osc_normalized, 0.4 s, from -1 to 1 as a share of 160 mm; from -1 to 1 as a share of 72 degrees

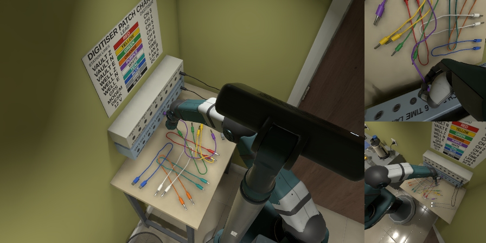R 369 627 978, 66 57 -49, -57 -4 -82, 0, tips 18 38 105, 20 52 107, 6 44 70. Base. Camera -254 192 2004, 49 29 -82, 46 -89 -4

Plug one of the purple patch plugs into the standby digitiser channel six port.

[0.000, 0.086, 0.003, 0.000, 0.000, 0.000, 1.00, -0.004, -0.008, 0.005, -0.005, 0.006, 0.011, -0.001, 0.001, -0.017, 0.000, 0.000, -0.001]
